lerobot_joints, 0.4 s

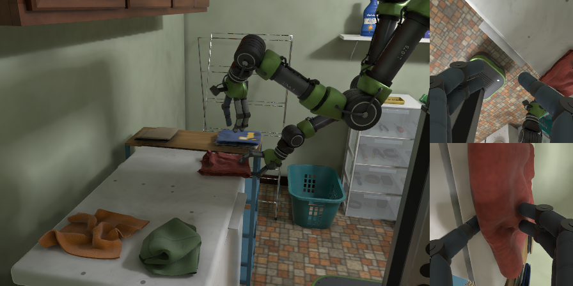R joints -20 0 63 -12 -34 21, 574 -87 862, 93 11 -35, 34 4 94, 39, tips 0 -28 145, 12 28 147, -12 28 147. L joints 9 18 104 35 -98 132, 585 240 1152, 0 0 -100, 63 -78 0, 40, tips 0 29 145, 12 -28 147, -12 -28 147. Torso joints 828. Base. Camera 446 1292 1496, 17 -92 -36, -98 -19 2
{"right_j1.pos": -19.9, "right_j2.pos": 0.3, "right_j3.pos": 62.7, "right_j4.pos": -11.7, "right_j5.pos": -34.4, "right_j6.pos": 21.1, "right_grip.pos": 31, "right_thumb_x.pos": 0.0, "right_thumb_y.pos": -28.3, "right_thumb_z.pos": 145.4, "right_index_x.pos": 11.5, "right_index_y.pos": 28.0, "right_index_z.pos": 146.5, "right_middle_x.pos": -11.5, "right_middle_y.pos": 28.1, "right_middle_z.pos": 146.5, "left_j1.pos": 9.3, "left_j2.pos": 18.3, "left_j3.pos": 103.9, "left_j4.pos": 34.6, "left_j5.pos": -97.9, "left_j6.pos": 132.1, "left_grip.pos": 32, "left_thumb_x.pos": 0.0, "left_thumb_y.pos": 28.9, "left_thumb_z.pos": 145.3, "left_index_x.pos": 11.5, "left_index_y.pos": -28.0, "left_index_z.pos": 146.7, "left_middle_x.pos": -11.5, "left_middle_y.pos": -28.0, "left_middle_z.pos": 146.8, "t1.pos": 827.7, "forward.pos": 0.0, "left.pos": 0.0, "turn_left.pos": 0.0}

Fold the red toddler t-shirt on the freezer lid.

{"right_j1.pos": -19.9, "right_j2.pos": 0.4, "right_j3.pos": 62.7, "right_j4.pos": -11.7, "right_j5.pos": -34.4, "right_j6.pos": 21.0, "right_grip.pos": 12, "right_thumb_x.pos": 0.0, "right_thumb_y.pos": -21.5, "right_thumb_z.pos": 145.5, "right_index_x.pos": 11.5, "right_index_y.pos": 20.3, "right_index_z.pos": 146.5, "right_middle_x.pos": -11.5, "right_middle_y.pos": 20.4, "right_middle_z.pos": 146.5, "left_j1.pos": 9.3, "left_j2.pos": 18.3, "left_j3.pos": 103.8, "left_j4.pos": 34.6, "left_j5.pos": -97.9, "left_j6.pos": 132.1, "left_grip.pos": 32, "left_thumb_x.pos": 0.0, "left_thumb_y.pos": 29.0, "left_thumb_z.pos": 145.3, "left_index_x.pos": 11.5, "left_index_y.pos": -28.2, "left_index_z.pos": 146.8, "left_middle_x.pos": -11.5, "left_middle_y.pos": -29.2, "left_middle_z.pos": 146.8, "t1.pos": 827.7, "forward.pos": -0.2, "left.pos": 0.0, "turn_left.pos": 0.0}
